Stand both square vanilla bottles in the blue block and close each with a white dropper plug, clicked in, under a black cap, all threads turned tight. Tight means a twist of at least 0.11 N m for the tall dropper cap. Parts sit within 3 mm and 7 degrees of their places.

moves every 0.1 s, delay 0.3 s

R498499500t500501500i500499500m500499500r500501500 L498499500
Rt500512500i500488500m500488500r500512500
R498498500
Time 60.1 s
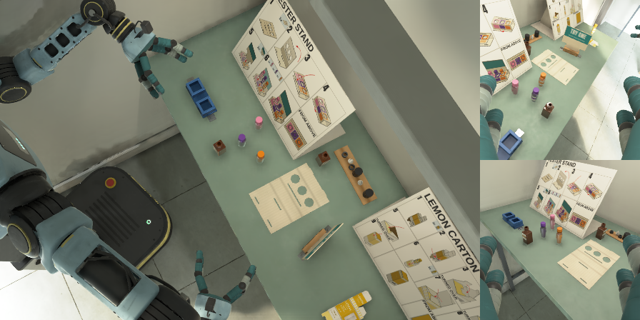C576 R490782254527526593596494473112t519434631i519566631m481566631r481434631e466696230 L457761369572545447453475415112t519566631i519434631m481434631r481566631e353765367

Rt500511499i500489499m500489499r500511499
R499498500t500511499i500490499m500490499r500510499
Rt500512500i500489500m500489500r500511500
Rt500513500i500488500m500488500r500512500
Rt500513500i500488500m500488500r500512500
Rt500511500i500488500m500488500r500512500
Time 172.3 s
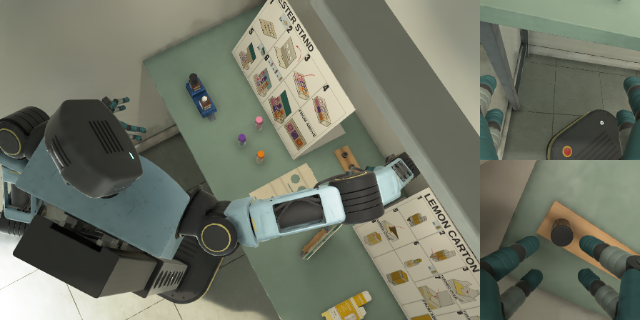C576 R600831310499600499415500553035t519474631i519525631m481526631r481474631e555720284 L413845369572564525548479415112t519566631i519434631m481434631r481566631e363788283

R499518502e504517495
R499513501501500499500e505515493
Re503508493
R499502499
hold
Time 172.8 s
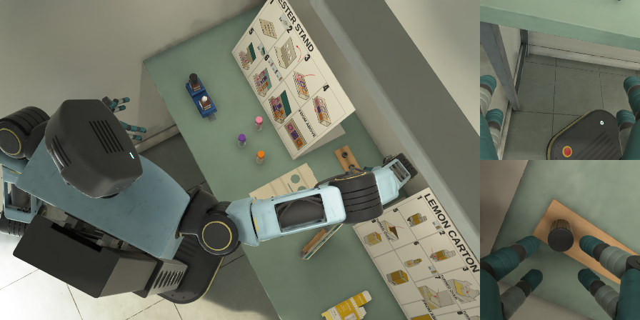C576 R600836311500600500415500552035t519474631i519525631m481526631r481474631e555724285 L413845369572564525548479415112t519566631i519434631m481434631r481566631e363788283

hold
hold
R499500500 L499501500
R499503500e500504500 L499504499e500504500
R499504500 L499506499e500506500
hold
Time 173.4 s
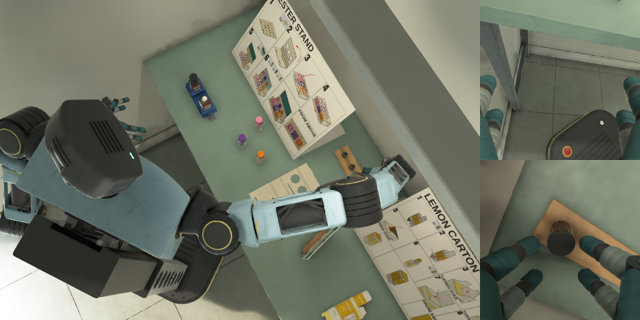C576 R600838311500600500415500552035t519474631i519525631m481526631r481474631e556726283 L413845369572564525548479415112t519566631i519434631m481434631r481566631e363788283

R499501499
hold
hold
hold
Rt500506500i500494500m500494500r500506500
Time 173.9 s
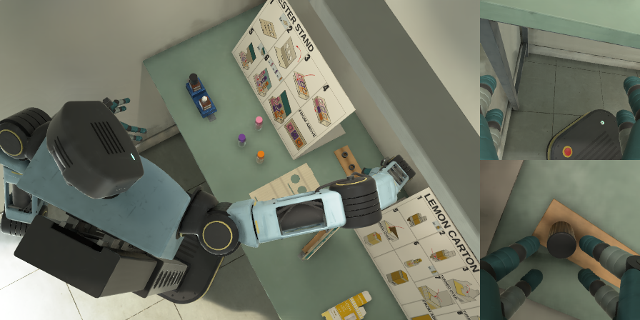C576 R600839311500600500415500552035t519474631i519525631m481526631r481474631e556727283 L413847369572564525548479415112t519566631i519434631m481434631r481566631e363789283

Rr500510500
Rt500506500i500494500m500494500r500505500
Rt500506500i500494500m500494500r500505500
Rt500504498i500494498m500494498r500505498
Rt500514494i500478491m500478491r500521491
Rt500522489i500466481m500468482r500532482
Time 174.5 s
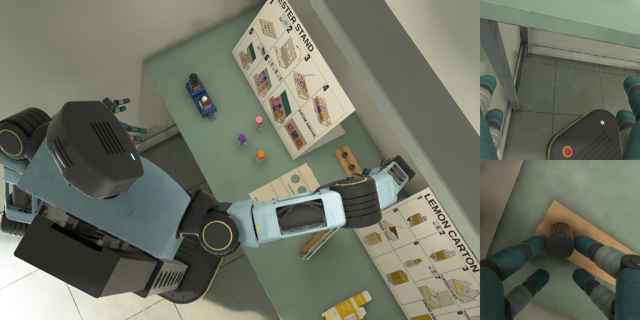C576 R600839311500600500415500552022t519481632i519519632m481519631r481482631e556727283 L413847369572564525548479415112t519566631i519434631m481434631r481566631e363789283

Ri500466481
Rt500521491i500467482m500481489r500519489
Rt500520492i500468483r500518490
Rt500519492m500482490
Ri500469484m500483490r500517490
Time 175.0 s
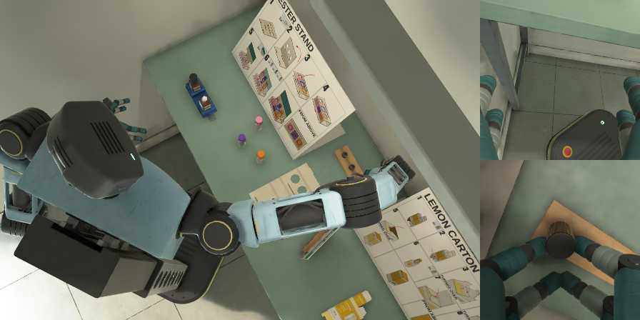C576 R600839311500600500415500552017t518484630i519517631m481505626r481495626e556727283 L413847369572564525548479415112t519566631i519434631m481434631r481566631e363789283

Rt500518493i500471485m500484491r500516491
Rt500517493i500472486m500485491r500515492
Rt500516494i500473487m500486492r500513493
R498498500i500474487m500487493
Rt500515494i500475488m500488493r500512493
Rm500489494r500511494
Rt500514495i500476489
hold
Rr500510495
Rm500490495
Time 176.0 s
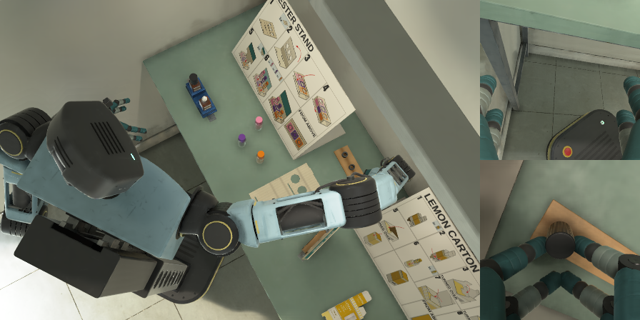C576 R600839311500600500415500552018t518483630i519517631m481506627r481495627e556727283 L413847369572564525548479415112t519566631i519434631m481434631r481566631e363789283

R498494499t500514495i500477490
R498486499
R493475500501496498500
R483466500503488494500
R470461500506478490500t500513495i500478490m500491495r500509495
R457459500511469486500
R447460498515462485500
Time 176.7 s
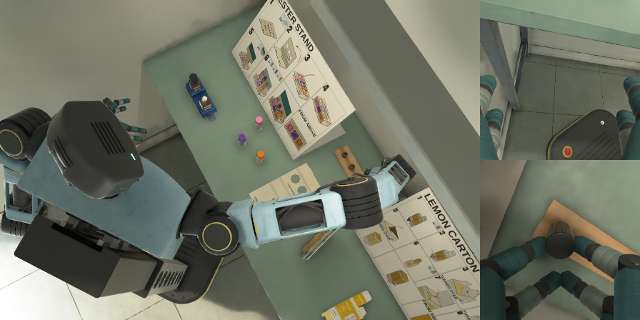C576 R599834311502600501414501550018t518483630i519517631m481506627r481495627e555720281 L413847369572564525548479415112t519566631i519434631m481434631r481566631e363789283

R441461496520457487500
R440464495522456491500
R443469496523457495500e485500403
R446474498523458498500e485523397
R446478502522455500500e483539404
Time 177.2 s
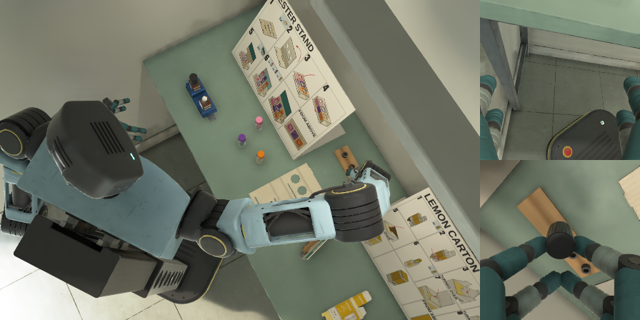C576 R582818312516596523401514507018t518483630i519517631m481506627r481495627e546699266 L413847369572564525548479415112t519566631i519434631m481434631r481566631e363789283

R444479508523451501500e483548420
R443479514523447500500 L499500501
R444480518523445497500
R448483522523446493500
R452486525523447488500
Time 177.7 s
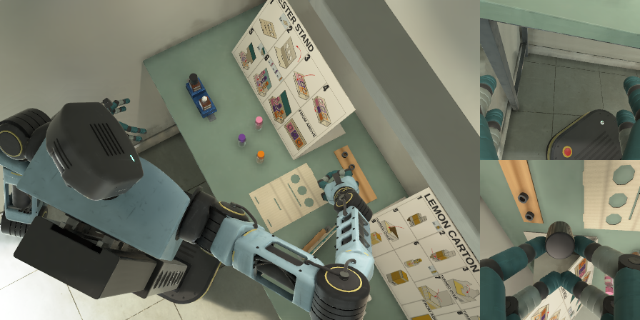C576 R560807312495583555414524455018t518483630i519517631m481506627r481495627e538710231 L413847369572564525548479415112t519566631i519434631m481434631r481566631e362789283

R457491529524450482500
R460496533526453477500
R464500536526457472500i500477489m500490495
R466503538527461468500
R468505538526463465500
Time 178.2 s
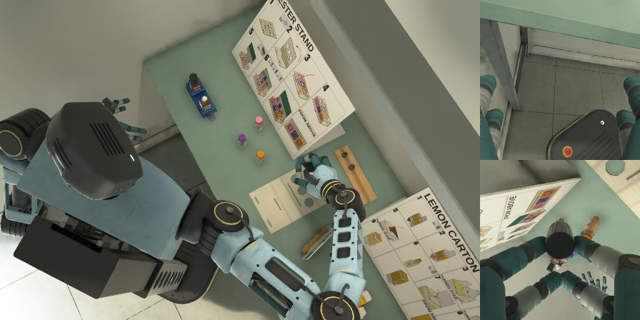C576 R540801323462569562469554422018t518483630i519517631m481506627r481495627e541724228 L413847369572564525548479415112t519566631i519434631m481434631r481566631e362789283

R469506537524464462500
R469506535522464461500
R469506534520464460500
R468505533517463459500
R469505531515463459500
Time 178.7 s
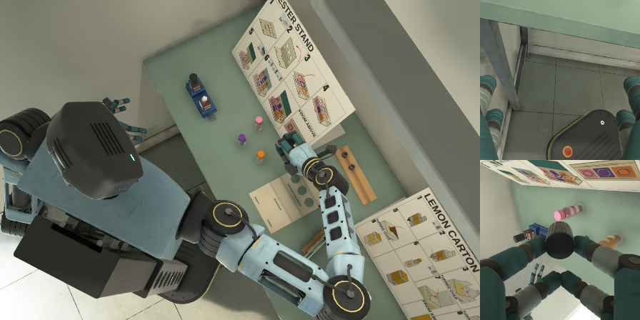C576 R528803338459567562541574447018t518483630i519517631m481506627r481495627e548733237 L413847369572564525548479415112t519566631i519434631m481434631r481566631e363789283

R469503530512462459500
R470502528509462459500
R470500527506460459500e509526553
R469499527503459460500
R468498526500457462500
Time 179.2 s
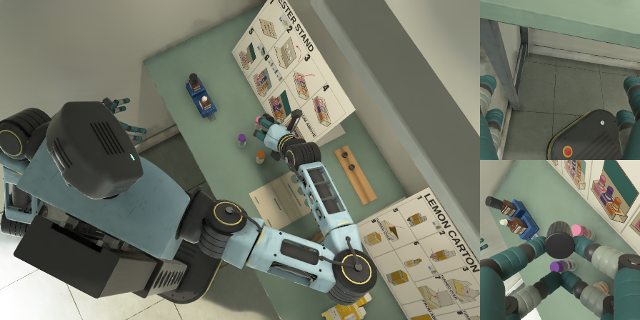C576 R516806351468576557591541497018t518483630i519517631m481506627r481495627e555743252 L413847369572564525548479415112t519566631i519434631m481434631r481566631e363789283

R466498525496456464500
R465497525493454467500
R463497525491452470500
R462497526488451473500
R461498527487450476500
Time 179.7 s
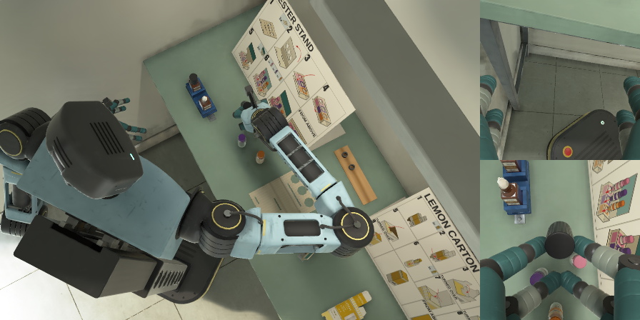C576 R504806362483589542585492552018t518483630i519517631m481506627r481495627e556752280 L413847369572564525548479415112t519566631i519434631m481434631r481566631e363789283

R460500527485449480500
R460504527484450485500e453489568
R464509523485455489500e453489557
R470514520487463493500e458493543
R480517512492476497500e471499526
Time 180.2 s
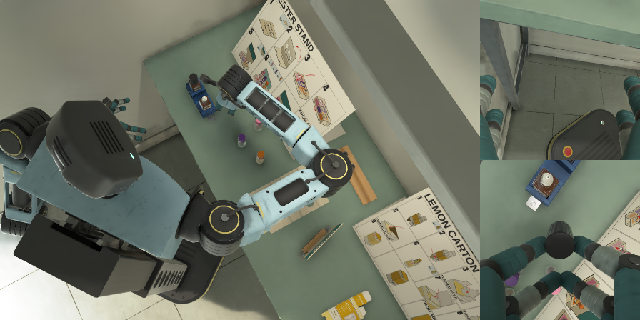C576 R491806372495598519533484593018t518483630i519517631m481506627r481495627e546752306 L413847370572564525548479415112t519566631i519434631m481434631r481566631e363789283

R490517506496487499500
R496512501
hold
R500502499
hold
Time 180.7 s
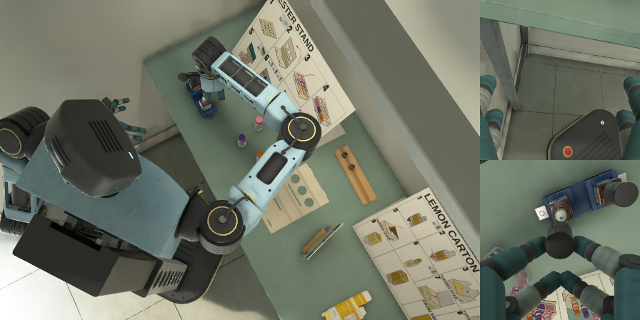C576 R480813380500600499485501599018t518483630i519517631m481506627r481495627e531750324 L413847370572564525548479415112t519566631i519434631m481434631r481566631e363789283

hold
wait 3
R501500498
hold
hold
hold
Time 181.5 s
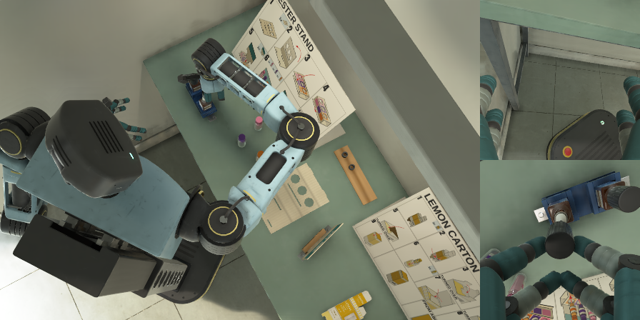C576 R480814380500600500484500599018t518483630i519517631m481506627r481495627e531750324 L413847370572564525548479415112t519566631i519434631m481434631r481566631e363789283

hold
R500500499
R498501499500500499500
R495502499500500498500
R494503499500500497500
R493503499
R493503499500500498500
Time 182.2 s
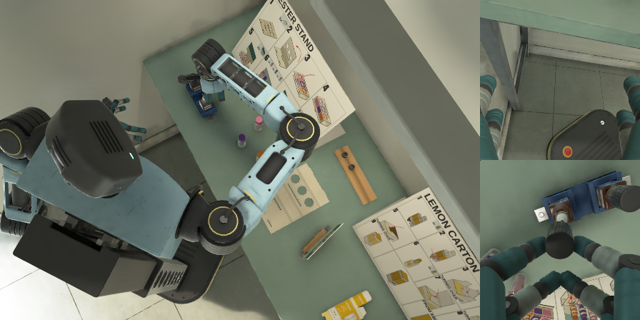C576 R480814379501600500484500599018t518483630i519517631m481506627r481495627e531751324 L413847370572564525548479415112t519566631i519434631m481434631r481566631e363789283

R494503499500500498500
R496504499
R498505499
R500506499
R500506499
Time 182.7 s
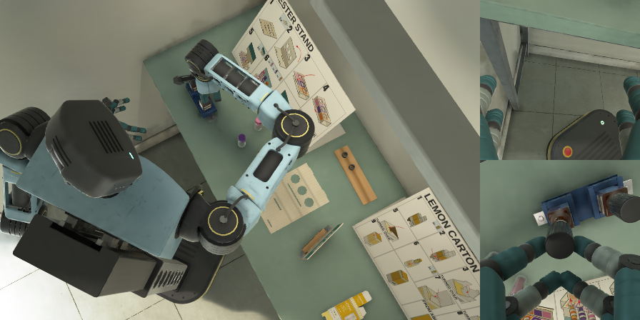C576 R478816380504600499484501599018t518483630i519517631m481506627r481495627e529751325 L413847370572564525548479415112t519566631i519434631m481434631r481566631e363789283

R500506499
R500506499
R500506499i499476489r500510495
R500506499
R500505499
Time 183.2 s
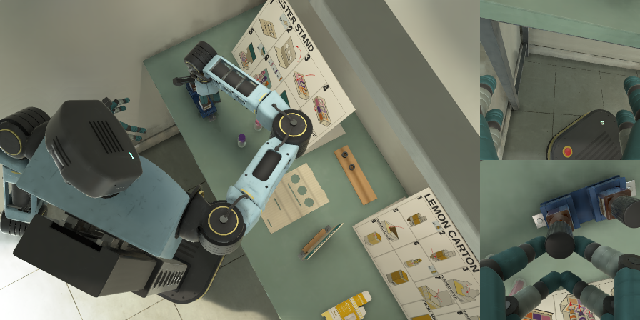C576 R477818380504600499484501599018t518483630i519517631m481506627r481495627e528752326 L413847370572564525548479415112t519566631i519434631m481434631r481566631e363789283

R500504499
hold
R500501499
hold
hold
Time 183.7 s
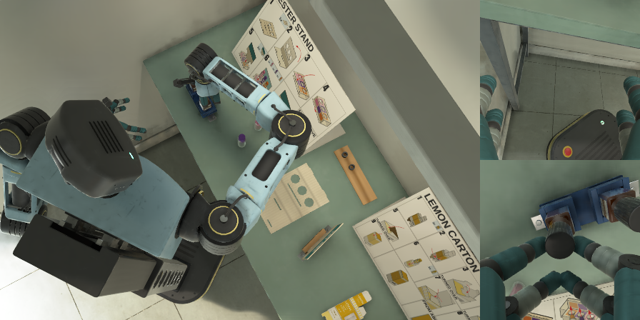C576 R477820380504600499484501599018t518483630i519517631m481506627r481495627e528753326 L413847370572564525548479415112t519566631i519434631m481434631r481566631e363789283

R500500497500515500500
R500500494500531500500
R499500491500550500500
R498500488500564500500
R495500488500572500500
R493499489500576500500
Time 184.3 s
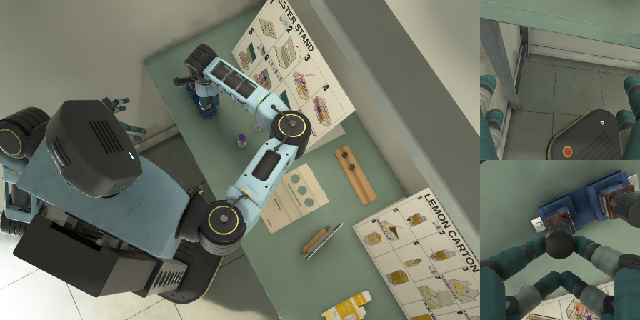C576 R477821379504600499504501600018t518483630i519517631m481506627r481495627e528754325 L413847370572564525548479415112t519566631i519434631m481434631r481566631e363789283

R491499491500577500500
R490500492500578500500
R488500495500578500500
R488500497500578500500
R488500500500578500500e493516498
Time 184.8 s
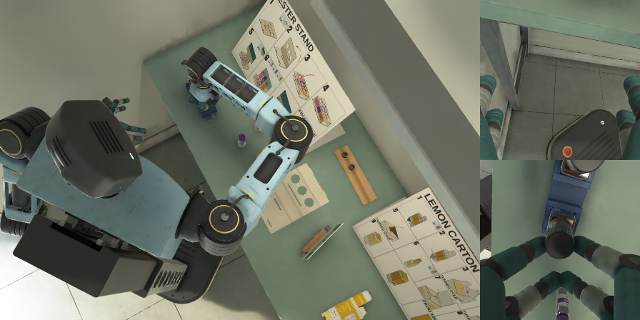C576 R475821375501600496580501559018t518483630i519517631m481506627r481495627e528757324 L413847370572564525548479415112t519566631i519434631m481434631r481566631e363789283

R488500503500578500500e492517498
R489500505500578500500
R491500507500578500500
R493499509500578500500
R495500510500578500500i499476489
